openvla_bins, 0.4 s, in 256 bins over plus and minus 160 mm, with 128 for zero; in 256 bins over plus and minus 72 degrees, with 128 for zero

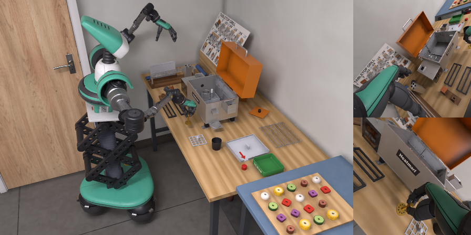R 68 -17 2003, 4 81 58, 83 -36 43, 6, tips 15 37 125, 24 56 125, 7 58 126, -10 42 57, -22 42 51. L -71 -507 2196, 3 81 58, -99 -6 13, 96, tips 15 12 123, 21 -106 124, 4 -106 125, -13 -107 122, -28 -104 102. Base. Camera 1265, -4 -81 -58

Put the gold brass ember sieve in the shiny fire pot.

123 58 126 128 128 128 0 128 131 127 128 127 127 127 127 127 127 129 128 128 128 128 128 128 128 128 128 128 255 128 128 128 128 128 128 128 128 128 128 128 128 128 128 128 128 128 128
